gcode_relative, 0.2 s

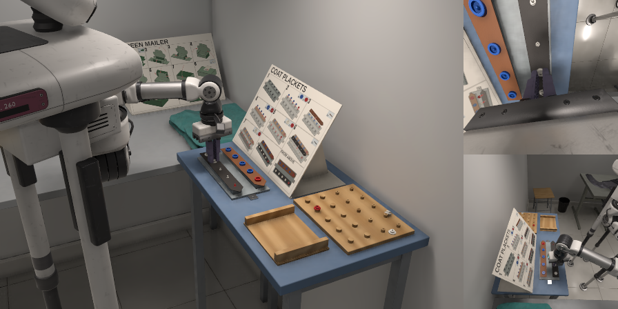R 655 83 40, 1 -1 -100, -97 23 -1, 9. Camera -254 -898 741, 63 63 -46, 70 -71 -1

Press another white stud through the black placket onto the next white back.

G91 G1 X0.4 Y-0.8 Z10.0 A0.3 B-0.1 C-0.5 S24.5
